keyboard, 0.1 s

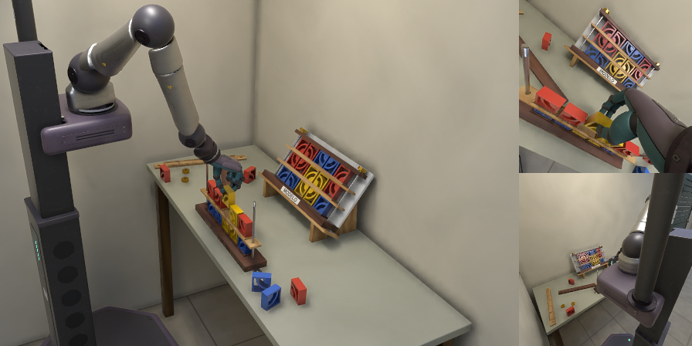R -71 787 1440, 3 100 0, 88 -2 47, 18, tips 15 31 124, 24 64 125, 6 64 125, -10 43 55, -22 42 51. Base. Camera 960, 2 45 89, 100 -4 0

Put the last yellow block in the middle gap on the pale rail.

> d1 f6 x14
